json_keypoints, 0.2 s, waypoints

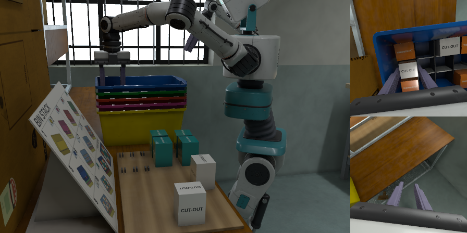R 425 -327 1209, 45 9 -89, -20 -96 -20, 38. L 514 366 1073, 1 1 -100, -83 -56 -1, 59. Base. Camera -95 1447 1330, 30 -91 -27, -95 -32 2
{"right": {"points": [371.2, -338.2, 1315.5, 430.5, -299.7, 1214.4, 418.8, -355.1, 1202.9]}, "left": {"points": [513.2, 365.5, 1193.0, 481.0, 344.2, 1072.7, 546.7, 388.1, 1073.3]}, "base": [0.0, 0.0, 0.000]}

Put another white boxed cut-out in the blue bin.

{"right": {"points": [371.5, -338.3, 1315.4, 430.7, -299.7, 1214.2, 419.0, -355.2, 1202.8]}, "left": {"points": [513.3, 365.6, 1192.6, 474.9, 340.0, 1072.3, 553.1, 392.3, 1072.9]}}
